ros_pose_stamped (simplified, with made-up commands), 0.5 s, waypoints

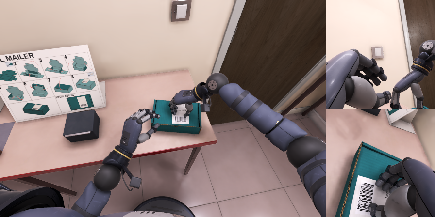R 517 -4 79, -8 2 -100, 18 98 0, 32, tips 15 23 125, 21 70 125, 4 69 125, -13 71 121, -28 73 109. L 393 77 198, 72 -57 -39, -56 -16 -81, 18, tips 15 -30 125, 21 -63 125, 4 -63 125, -13 -64 122, -28 -66 109. Base. Head 9 54. Camera 121 12 662, 58 9 -81, 15 -99 0
right_pose: {position: {x: 0.5174, y: -0.0044, z: 0.0793}, orientation: {x: -0.091, y: -0.995, z: -0.006, w: 0.041}}
right_gripper: {position: 0.0316}
right_thumb: {thumb_x: 0.0151, thumb_y: 0.0232, thumb_z: 0.1246}
right_index: {index_x: 0.0210, index_y: 0.0701, index_z: 0.1252}
right_middle: {middle_x: 0.0036, middle_y: 0.0694, middle_z: 0.1248}
right_ring: {ring_x: -0.0127, ring_y: 0.0712, ring_z: 0.1214}
right_little: {little_x: -0.0275, little_y: 0.0731, little_z: 0.1091}
left_pose: {position: {x: 0.3930, y: 0.0775, z: 0.1977}, orientation: {x: -0.535, y: 0.638, z: -0.542, w: 0.112}}
left_gripper: {position: 0.0179}
left_thumb: {thumb_x: 0.0151, thumb_y: -0.0303, thumb_z: 0.1245}
left_index: {index_x: 0.0214, index_y: -0.0633, index_z: 0.1255}
left_middle: {middle_x: 0.0041, middle_y: -0.0630, middle_z: 0.1249}
left_ring: {ring_x: -0.0126, ring_y: -0.0639, ring_z: 0.1220}
left_little: {little_x: -0.0276, little_y: -0.0658, little_z: 0.1091}
base: {forward: 0.0000, left: 0.0000, turn_left: 0.000}
head: {pan: 0.150, tilt: 0.950}

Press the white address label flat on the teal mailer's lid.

right_pose: {position: {x: 0.4860, y: -0.0085, z: 0.0794}, orientation: {x: -0.098, y: -0.994, z: -0.004, w: 0.042}}
right_gripper: {position: 0.0320}
right_thumb: {thumb_x: 0.0152, thumb_y: 0.0236, thumb_z: 0.1238}
right_index: {index_x: 0.0210, index_y: 0.0706, index_z: 0.1254}
right_middle: {middle_x: 0.0037, middle_y: 0.0710, middle_z: 0.1256}
right_ring: {ring_x: -0.0127, ring_y: 0.0715, ring_z: 0.1214}
right_little: {little_x: -0.0275, little_y: 0.0729, little_z: 0.1091}
left_pose: {position: {x: 0.3938, y: 0.0764, z: 0.1972}, orientation: {x: -0.536, y: 0.637, z: -0.542, w: 0.113}}
left_gripper: {position: 0.0181}
left_thumb: {thumb_x: 0.0156, thumb_y: -0.0304, thumb_z: 0.1247}
left_index: {index_x: 0.0214, index_y: -0.0640, index_z: 0.1261}
left_middle: {middle_x: 0.0041, middle_y: -0.0628, middle_z: 0.1249}
left_ring: {ring_x: -0.0126, ring_y: -0.0646, ring_z: 0.1215}
left_little: {little_x: -0.0278, little_y: -0.0655, little_z: 0.1090}
base: {forward: 0.0003, left: 0.0000, turn_left: 0.000}
head: {pan: 0.141, tilt: 0.944}
